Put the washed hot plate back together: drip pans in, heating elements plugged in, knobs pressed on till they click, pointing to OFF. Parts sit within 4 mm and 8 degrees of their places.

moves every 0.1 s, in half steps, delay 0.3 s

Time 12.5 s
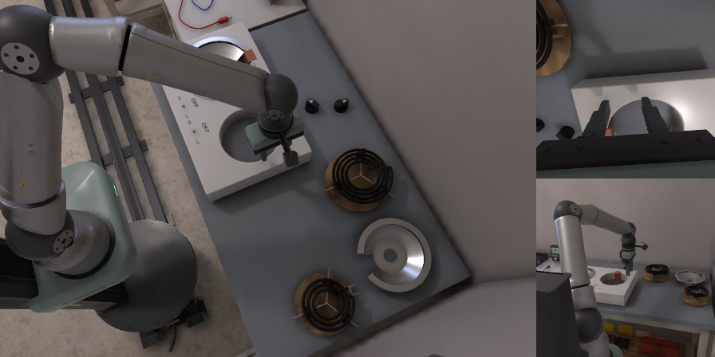C571 R506699334500600500408500461046e422607336

R557504446500504500500
R569506433500504500500
R579506425500504500500
R583508422500504500500
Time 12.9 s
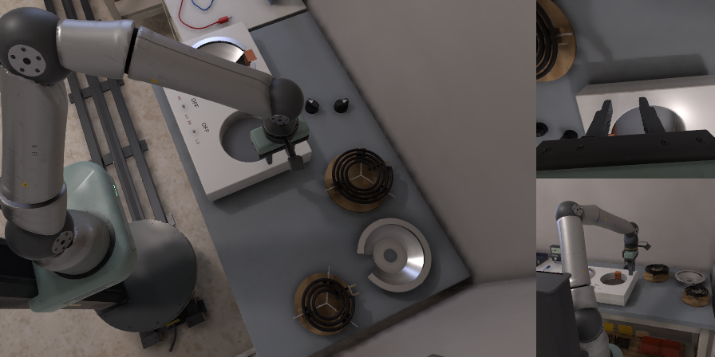C571 R510699331500600499408500461039e426608335

R583508420500504500500
R583510420501506498500e581548467
R581510421501506498500e579554461
R581512421500504500500
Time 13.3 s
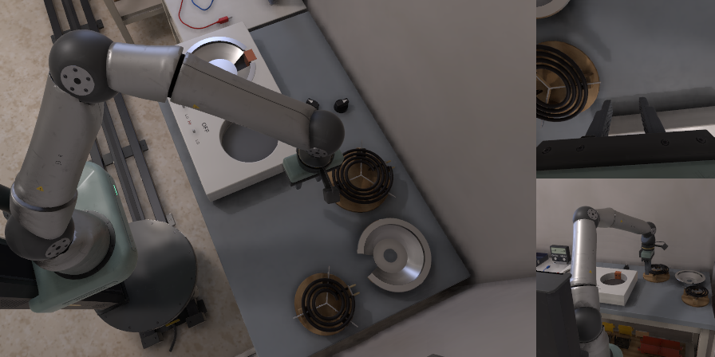C571 R527700315500600499407499464039e442615331

R583514420500504500500
R582516424501504498500
R579520425501504498500
R572524431501504498500
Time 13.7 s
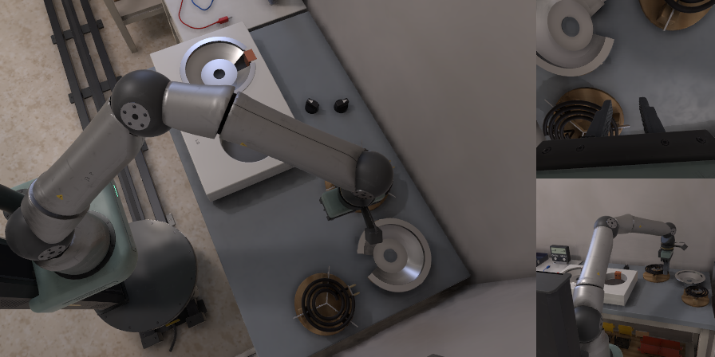C571 R545702297499600499405499468039e460627321

R555526447501504498500
R535522467
R520512484
hold
